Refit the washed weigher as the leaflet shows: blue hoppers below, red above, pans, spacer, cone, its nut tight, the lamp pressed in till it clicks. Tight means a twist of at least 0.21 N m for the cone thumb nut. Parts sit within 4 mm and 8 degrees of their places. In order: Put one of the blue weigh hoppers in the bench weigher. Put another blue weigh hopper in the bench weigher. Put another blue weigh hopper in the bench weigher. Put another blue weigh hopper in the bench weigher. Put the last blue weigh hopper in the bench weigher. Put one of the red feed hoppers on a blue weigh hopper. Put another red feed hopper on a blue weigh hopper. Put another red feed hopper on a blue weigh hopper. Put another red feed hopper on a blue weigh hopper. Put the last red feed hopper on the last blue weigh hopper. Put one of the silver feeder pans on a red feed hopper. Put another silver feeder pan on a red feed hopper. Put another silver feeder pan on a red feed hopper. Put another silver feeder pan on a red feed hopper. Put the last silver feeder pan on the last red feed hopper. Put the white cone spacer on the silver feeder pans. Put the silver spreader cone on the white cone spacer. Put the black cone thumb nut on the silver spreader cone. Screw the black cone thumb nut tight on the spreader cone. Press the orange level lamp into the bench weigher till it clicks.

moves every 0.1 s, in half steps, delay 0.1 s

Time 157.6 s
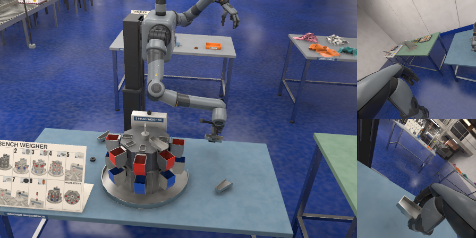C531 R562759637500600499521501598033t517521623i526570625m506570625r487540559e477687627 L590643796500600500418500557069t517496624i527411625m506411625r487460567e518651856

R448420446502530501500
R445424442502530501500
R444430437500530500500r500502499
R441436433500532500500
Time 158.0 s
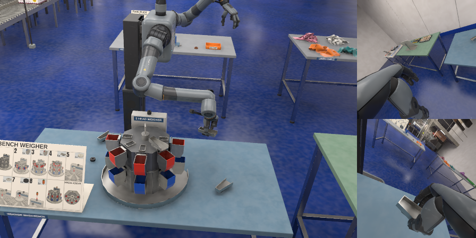C531 R551742626500600500540500591033t517521623i526570625m506570625r487541557e460679623 L591643796500600500418500557069t517496624i527411625m506411625r487460567e518651856

R438440431502534501500
R435444432502534501500
R431446430501534503500
R431450430499532502500
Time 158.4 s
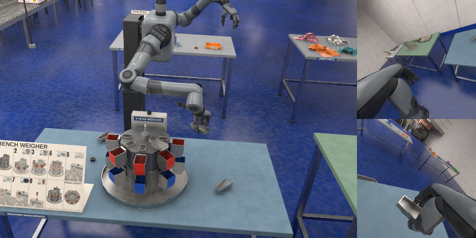C531 R538729611501600500561499579033t517521623i526570625m506570625r486543556e444672625 L591643796500600500418500557069t517496624i527411625m506411625r487460567e518651856

R432452428499534502500
R430454429500534500500
R429456431500534500500
R429458431501534503500
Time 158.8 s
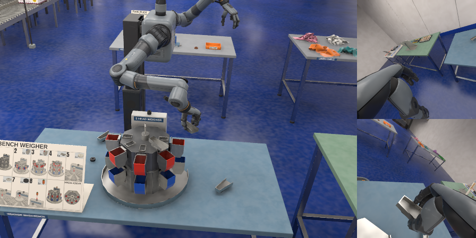C531 R523718596501600500579499561033t517521623i526570625m506570625r486543556e433668630 L590643796500600500418500557069t517496624i527411625m506411625r487460567e518651856

R430458429501534503500
R428458428500532500500
R427460430500532500500
R424464430499530502500e490500510
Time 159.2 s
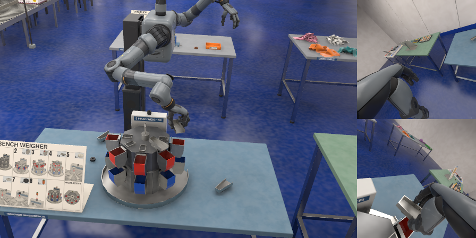C531 R507709581501600500592499540033t517521623i526570625m506570625r486543556e427665634 L590643796500600500418500557069t517496624i527411625m506411625r487460567e518651856

R422470430499530502500e499510506
R421480431500528500500
R417492431499528502500
R417508440499524502500
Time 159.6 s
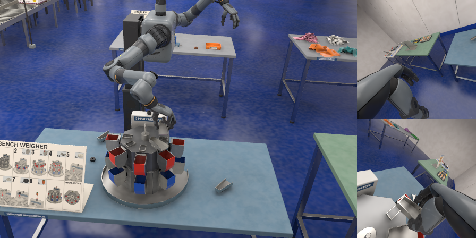C531 R490702566501600500598499518033t517521623i526570625m506570625r486543556e426666636 L590643796500600500418500557069t517496624i527411625m506411625r487460567e519651856

R418530450499518502500
R433544465499510502500
R452552480
R472542493
